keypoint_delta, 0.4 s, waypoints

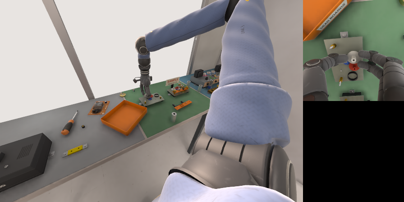R -44 443 652, 1 100 0, -34 0 94, 24, tips 0 -25 159, 15 21 160, -15 22 160. Base. Head -40 37. Camera 487, 0 61 80, 100 0 0

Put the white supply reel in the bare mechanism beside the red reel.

R500513500494501513504501485t500504498i500497499m500497499 E500500
